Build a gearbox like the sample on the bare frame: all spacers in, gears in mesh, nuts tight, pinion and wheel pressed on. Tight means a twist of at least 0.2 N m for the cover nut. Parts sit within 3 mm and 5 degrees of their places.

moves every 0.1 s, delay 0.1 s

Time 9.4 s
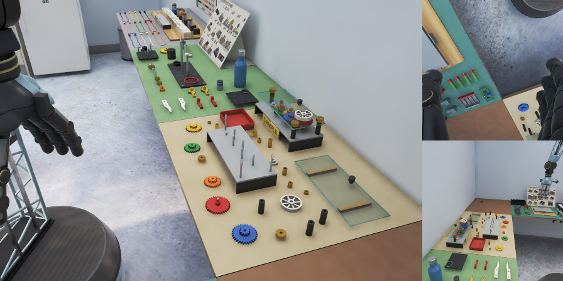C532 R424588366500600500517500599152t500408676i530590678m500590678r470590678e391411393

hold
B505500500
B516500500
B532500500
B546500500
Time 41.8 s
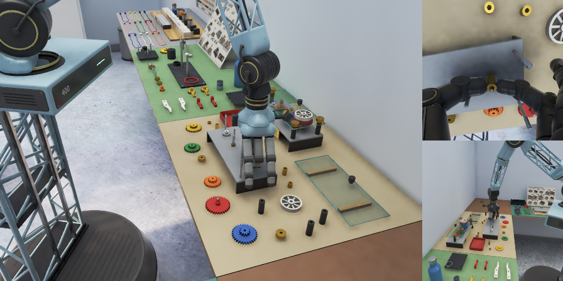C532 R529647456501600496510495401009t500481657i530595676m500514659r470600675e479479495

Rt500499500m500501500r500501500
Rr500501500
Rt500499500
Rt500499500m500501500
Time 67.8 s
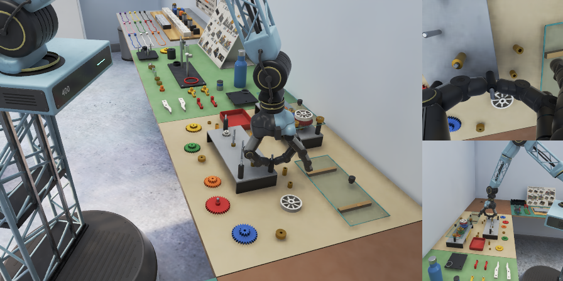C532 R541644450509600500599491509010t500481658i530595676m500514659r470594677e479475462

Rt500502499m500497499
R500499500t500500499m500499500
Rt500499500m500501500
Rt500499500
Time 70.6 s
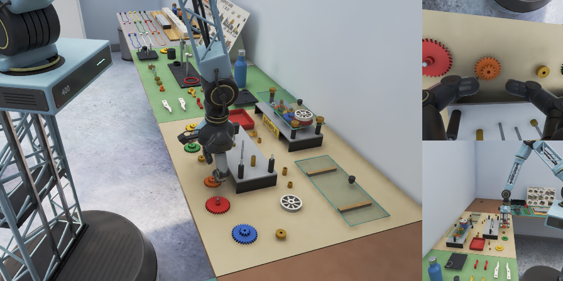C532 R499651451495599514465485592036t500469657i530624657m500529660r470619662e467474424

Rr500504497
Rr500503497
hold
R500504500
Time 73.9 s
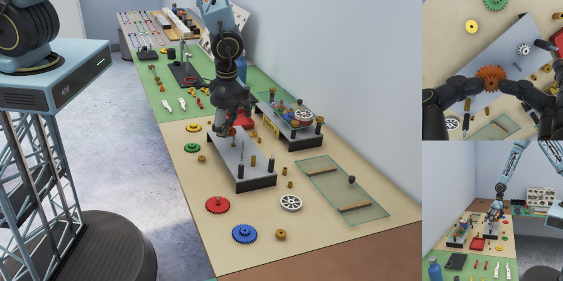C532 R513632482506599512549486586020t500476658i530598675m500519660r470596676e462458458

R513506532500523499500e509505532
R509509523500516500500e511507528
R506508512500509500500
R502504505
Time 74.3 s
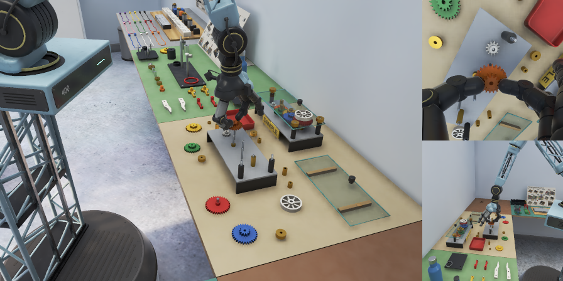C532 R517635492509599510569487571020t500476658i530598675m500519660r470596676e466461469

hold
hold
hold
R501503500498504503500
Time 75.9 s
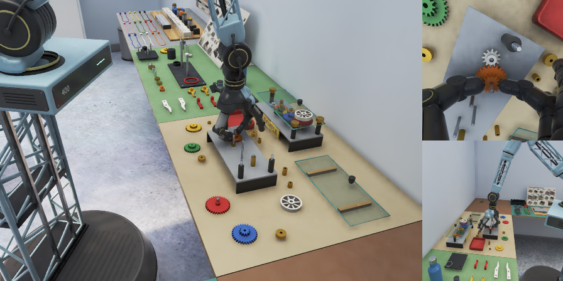C532 R517647492504600505575493566020t500476658i530598675m500519660r470596676e475470477

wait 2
Rt500503499i500499500m500495498
R500499500t500499500i500501500m500499500
Ri500501500m500501500
Rt500499500
Rt500498500i500499500m500502500
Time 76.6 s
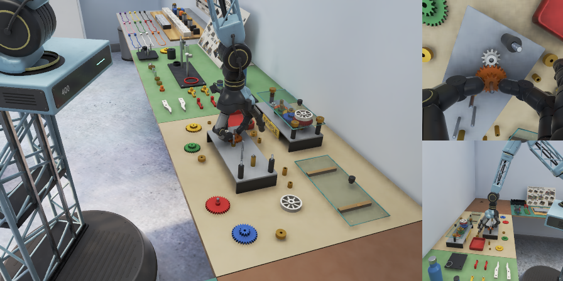C532 R517647492505600505575493566021t500475658i530599675m500519660r470596676e475470477

Rt500496500i500511493m500506500r500513493
Rt500494500i500518488m500508500r500520489
Rt500496500i500520487r500520488
Ri500515489r500516489
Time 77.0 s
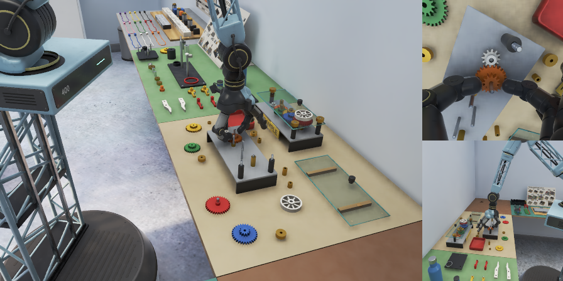C532 R517647492505600505575493566032t500471658i530615665m500526660r470614666e475470477

Ri500509493r500510492
Ri500504496r500507494
R500494499500501500500i500504496
R500484498
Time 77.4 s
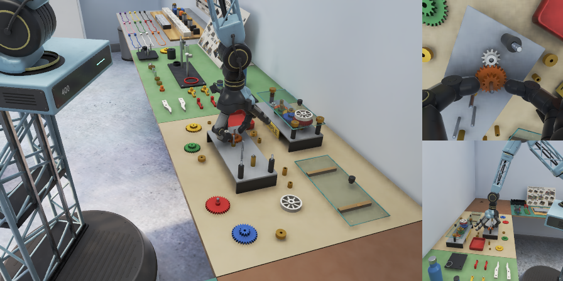C532 R517646492504600505575493566034t500470658i530621660m500527660r470623658e474469477

R506471492500501499500t500505500m500496500r500501499
R515460482501501499500m500495500
R526459469501502499500t500505500
R535467458501503499500t500501499i500504497m500498499
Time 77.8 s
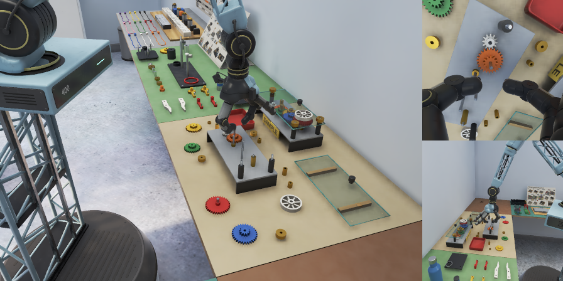C532 R523632486506600506576492564026t500474658i530621661m500523660r470624657e466461470

R540479452502503499500t500502499i500501499m500495498r500496504
R543490449502503498500t500501500i500504497m500499500r500500499
R543496447502503498500t500499500i500502498m500498500r500500499
R544499447501503498500t500501500i500502498m500502501r500502498
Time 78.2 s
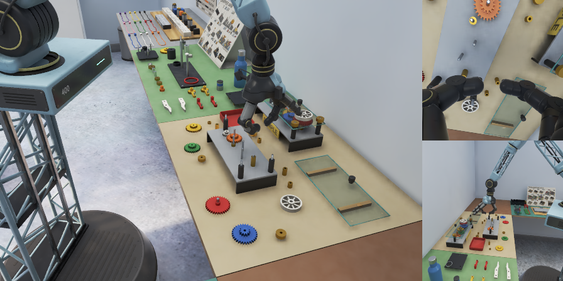C532 R540626466509599508579489561023t500475658i530624658m500521660r470623658e467463455

R540509452501503498500t500501500i500501499
R534526459501503498500i500503497
R524544471
R515556482
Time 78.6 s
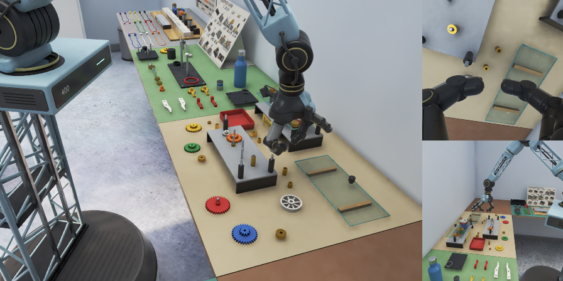C532 R554635449510599509581487558023t500476658i530623659m500522660r470624657e476476443

R507554492
R502543498
R499526501
R499511501
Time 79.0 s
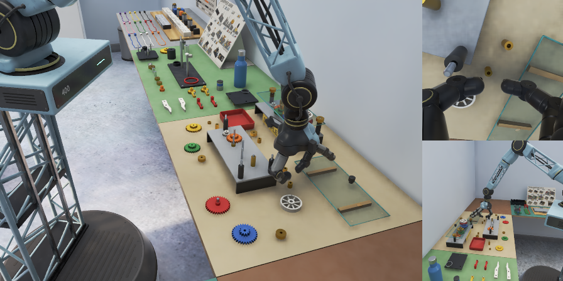C532 R556653446510599509581487558023t500476658i530622659m500522660r470624657e484488440

hold
R500500501500500499500
R500500501
hold
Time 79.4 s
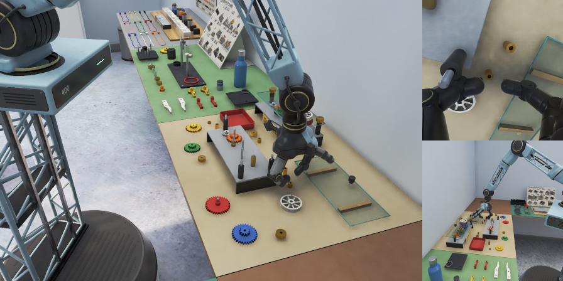C532 R556653447511599509581486558023t500476658i530622659m500522660r470624657e484489440

R499501500
R499506500
R499512500
R500515500
R499515500t500502500i500502498m500498500
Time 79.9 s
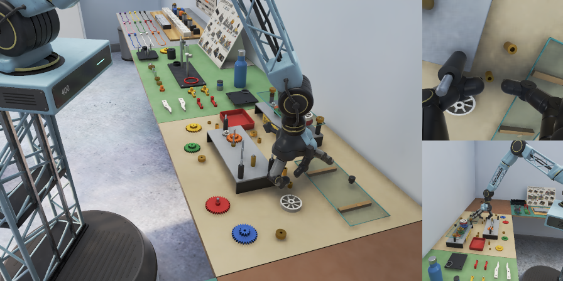C532 R556657447511599509581486558023t500476658i530622659m500522660r470624657e486491440

R500511500t500505500m500495500
R500507500
Rt500504500i500503497m500495500
Rt500503500m500495500
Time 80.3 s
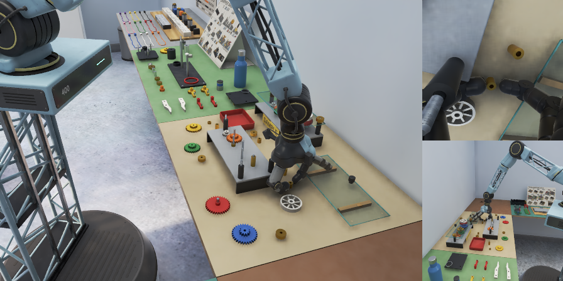C532 R556661447511599509581486558015t500480658i530621660m500518660r470624657e487494439

Rt500503500m500495500
Rt500499500m500499500
Rt500500499i500503497m500498498r500499501
Rt500502498i500500499m500495497r500494505
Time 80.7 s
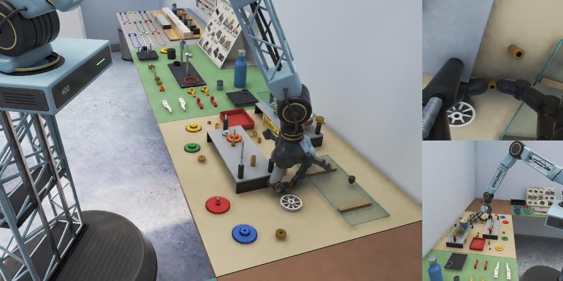C532 R556661447511599509581486558011t500481658i530621661m500515660r470624657e487494439

Rt500504498i500496503m500493496r500493506
Ri500494505r500492506
Rt500505498i500494504r500492506
R499497499i500494504m500494498r500492506
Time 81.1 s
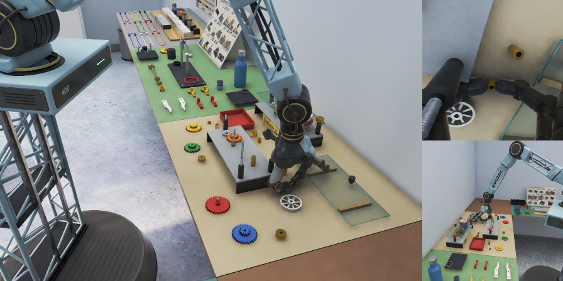C532 R556661447512599509580485558009t500481657i530615665m500513659r470617663e487494439

R499491499i500494504r500492505
R499481500i500492505r500492505
R498471503499500500500i500492505m500493497r500492505
R494461506i500493504r500492505
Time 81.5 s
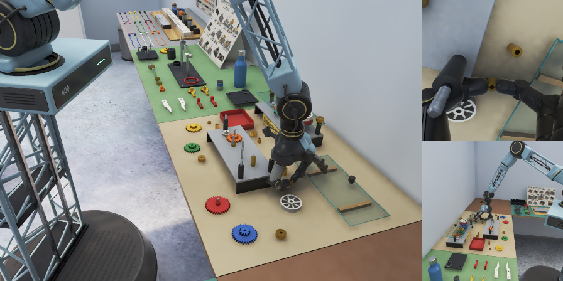C532 R556656447512599509581485557009t500482657i530607670m500514660r470607670e484488440

R488454510499500501500i500494503r500492505
R481449517499500502500r500493504e474457522
R472448526i500496502e469454528
R462456535499500503500i500496502e468456531
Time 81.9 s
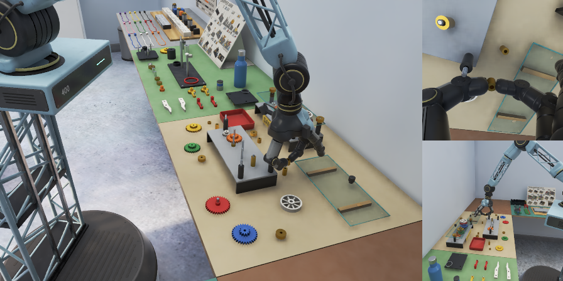C532 R550637452511599507581487558008t500482657i530600674m500513659r470598675e473471448

R454470541499500503500
R452490543499500503500
R452510543499500503500i500498501
R462524534
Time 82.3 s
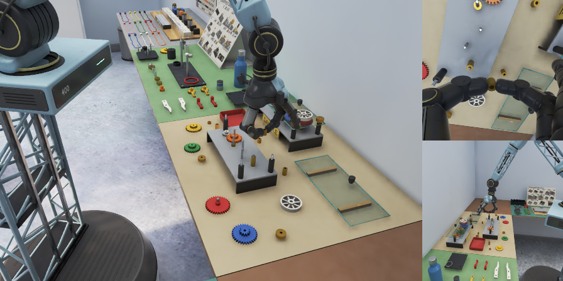C532 R532627468509599506581490558008t500482657i530597676m500513659r470597676e465460460

R477529520499500502500
R491522508
R497511503
hold
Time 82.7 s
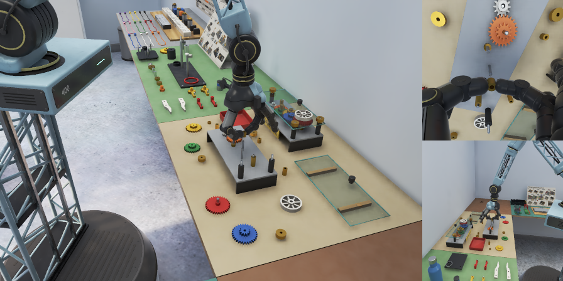C532 R523637475507600505581492558008t500482657i530596676m500513659r470597676e469464465

hold
hold
hold
hold
R500504499
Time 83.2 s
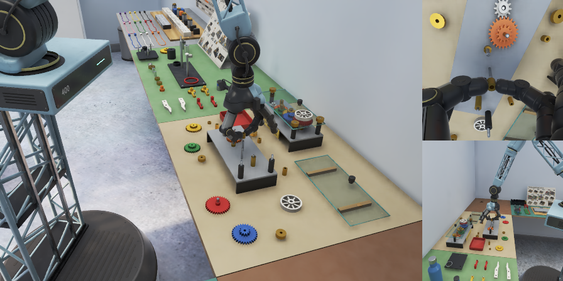C532 R523637476507600505581492558008t500482657i530596676m500513659r470597676e469464465

R500507499501500499500
R500509500
R500508500
R500509501
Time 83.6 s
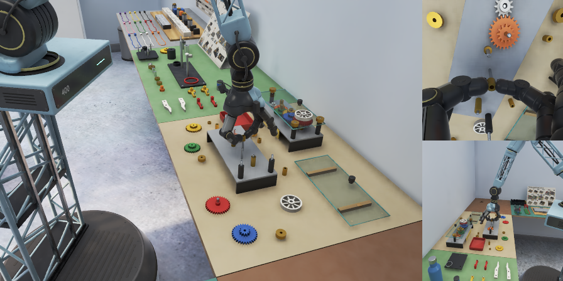C532 R523640475507600506581491558008t500482657i530596676m500513659r470597676e471466464

R500511500
R500513500
R500514500
R500514500
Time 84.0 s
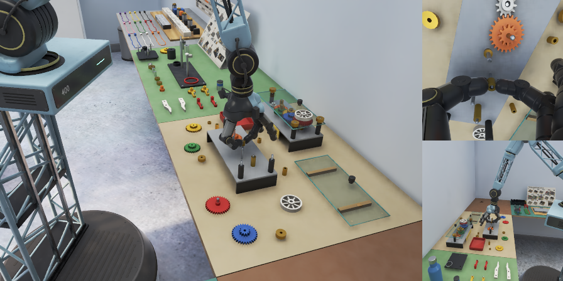C532 R523645476507600506581491558008t500482657i530596676m500513659r470597676e474469464

R500512500
R500509500
R500505500
hold
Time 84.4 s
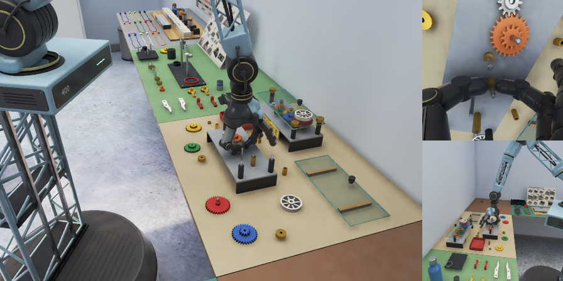C532 R523649476507600506581491558008t500482657i530596676m500513659r470597676e477472464

hold
R500500500
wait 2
Rt500502499m500496499
R500499500t500499500m500499500
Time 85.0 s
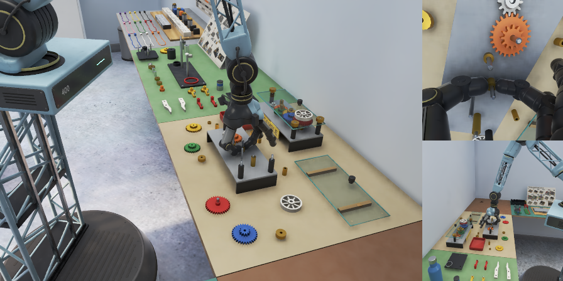C532 R523649476507600506581491558008t500482657i530596676m500513659r470597676e477472464

Rm500501500
Rt500499500
Rm500501499
Rt500499500m500501500
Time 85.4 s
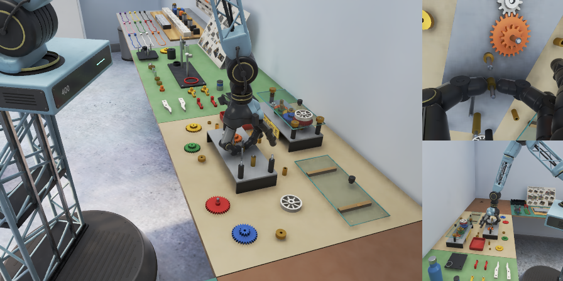C532 R523649476507600506581491558012t500480658i530596676m500515660r470597676e477472464

Rt500495500m500505500
Rt500494500
Rt500497500i500507497m500504500r500507497
Ri500516491r500516491
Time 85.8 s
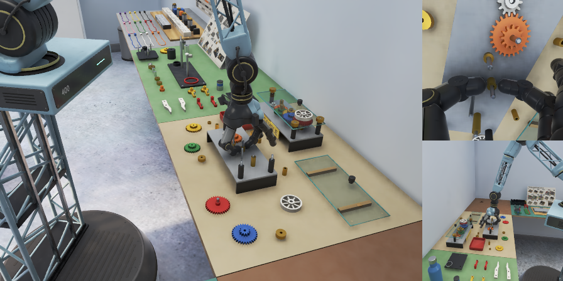C532 R523649476507600506581491558020t500476658i530596676m500519660r470597676e477472464

Rt500501500i500521487m500501500r500515491
R500493499500499500500i500517488r500510493
R500482499500498500500i500511492r500512490
R506467497500489501500t500499500i500505495m500502500r500511490
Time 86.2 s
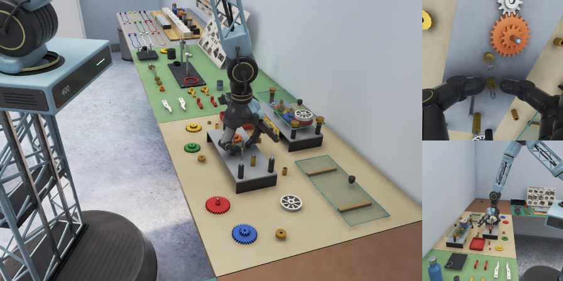C532 R523647475507600506581491558021t500477657i530618663m500520660r470613666e475470464

R516455493499475501500i500505496r500509492
R530455485499461501500i500505495r500505496
R540468480499453501500r500503498
R549487476499450501500e510521457
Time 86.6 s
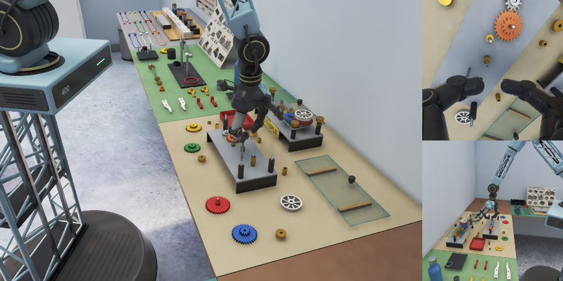C532 R531631472504600506552492585023t500476657i530623658m500522660r470624657e468465452

R554507474498451501500
R549526477499458500500
R535547483499472500500
R519554490500485499500
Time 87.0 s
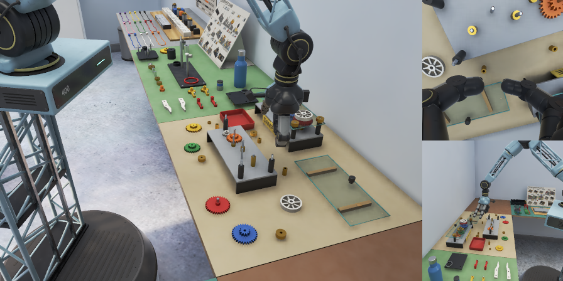C532 R551635463499600506491494599023t500476657i530624657m500522660r470625657e479482438

R508547498500493499500
R502530499
R500514500
R499504500499500499500
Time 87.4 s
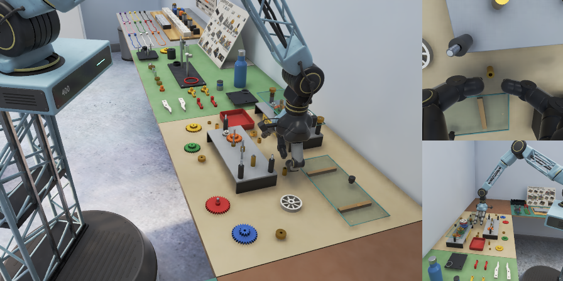C532 R554652461499600506482494598023t500476657i530624657m500522660r470625657e486492437

hold
hold
R500506500
R500512500
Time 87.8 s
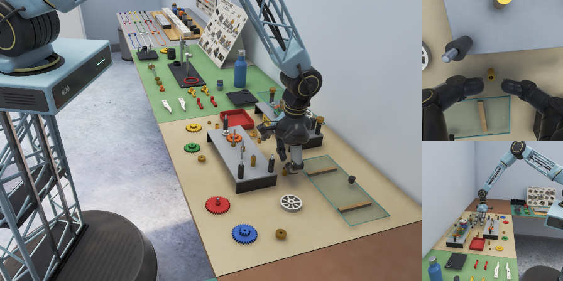C532 R554652461499600505482495598023t500476657i530624657m500522660r470625657e486493438

R500516500
R500515500t500502501m500498500
R499511500t500505501m500495500
R499507500m500495500
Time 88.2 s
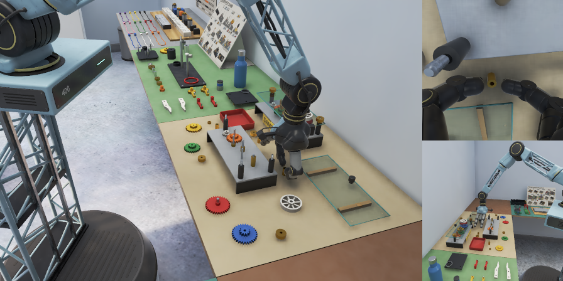C532 R554658461499600505482495598022t500476658i530624657m500521660r470625657e488497438

R500503500t500504500m500495500
Rt500504500m500495500
Rm500495500
Rt500504500m500495500
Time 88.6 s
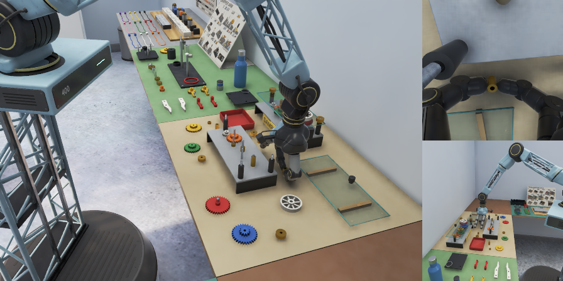C532 R554660461499600505482495598011t500481658i530624657m500516660r470625657e489497438

Rt500500499i500500501m500498499r500499501
Rt500501498i500497503m500495497r500496503
Rt500503497i500493506m500493495r500493506
Ri500493506r500493506
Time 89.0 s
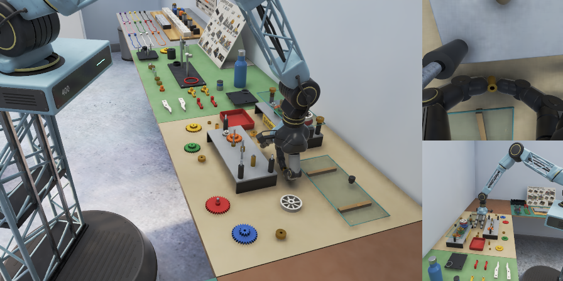C532 R554660461499600505482495598010t500481658i530623658m500514660r470622659e489497438

Rt500505498i500492506m500493497r500492506
R500496500t500505498i500492506r500492506
R500491500i500492506r500492506
R499482501i500492505r500492505
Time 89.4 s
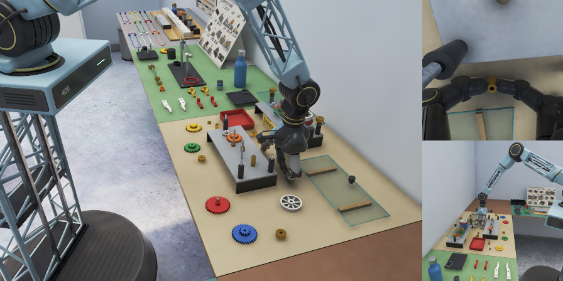C532 R554659461499600505482495598008t500482658i530613666m500514660r470613666e488496438

R498474501501499500500i500492505r500492505
R497465503501498500500i500492505m500492496r500494504
R494457504500497500500i500492505r500493504
R489450509500494500500i500493504r500495502
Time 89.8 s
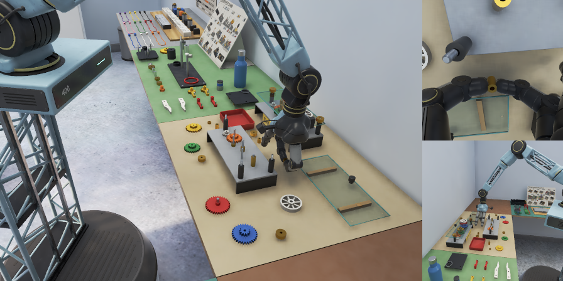C532 R553647462500600506480494598008t500482658i530604672m500514660r470605672e482487437

R482446515500491501500r500498501
R473452523500485501500r500497501
R462466533500478501500i500498501r500496502
R453482540500473500500
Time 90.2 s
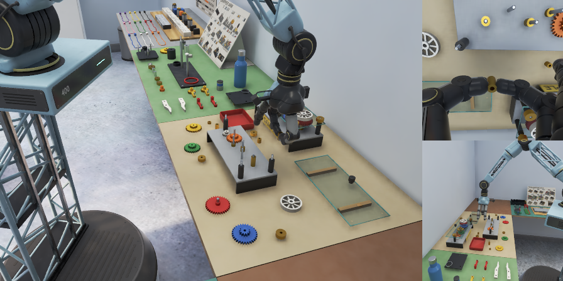C532 R544627469499600505464495593008t500482658i530599675m500514660r470599674e471471439

R449494543499470500500
R450506542499470501500
R455518540500471501500
R465526530500477501500
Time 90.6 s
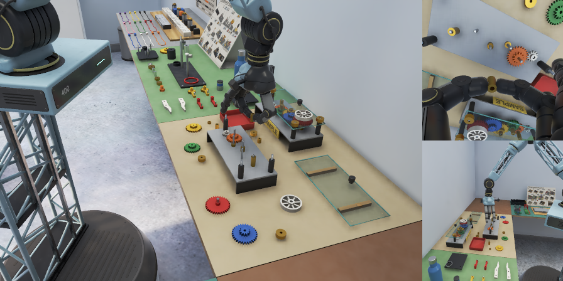C532 R524626485498600503430496571008t500482658i530597676m500514660r470597676e467465446

R479527517500486501500
R491520507500493500500
R498510502
R500502500
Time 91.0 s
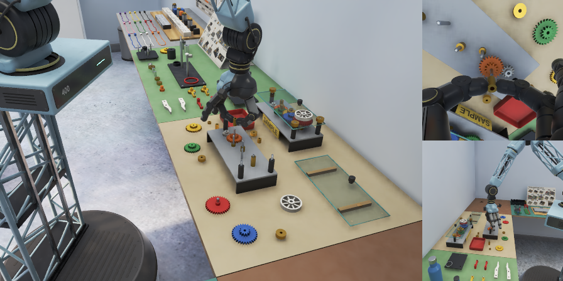C532 R517636492497600502417496556008t500482658i530597676m500514660r470597676e472469450

hold
hold
hold
hold
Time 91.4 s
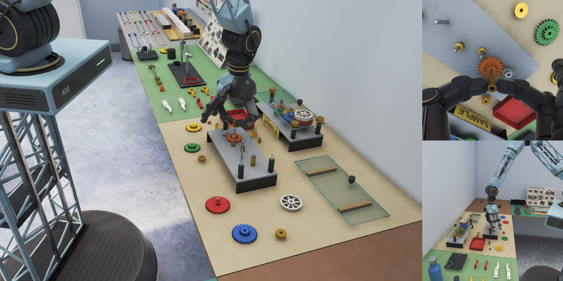C532 R517636492497600502418496556008t500482658i530597676m500514660r470597676e472469450

R500503500501500501500
R500507500501500502500
R500508500501500502500
R499507501
R499507500
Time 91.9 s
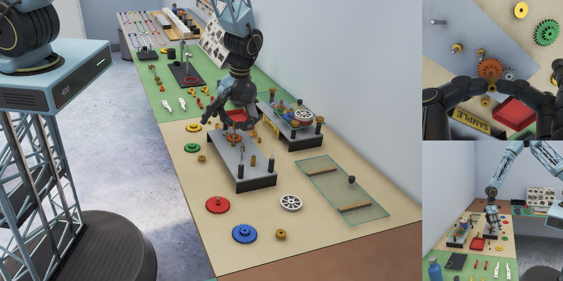C532 R517638492495600503418494556008t500482658i530597676m500514660r470597676e474472448

R500509500
R500511500
R500510500
R500507500
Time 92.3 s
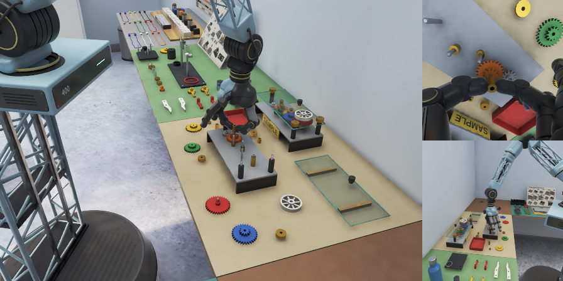C532 R517642492495600504418494556008t500482658i530597676m500513660r470597676e476475449

R500505500
hold
hold
hold
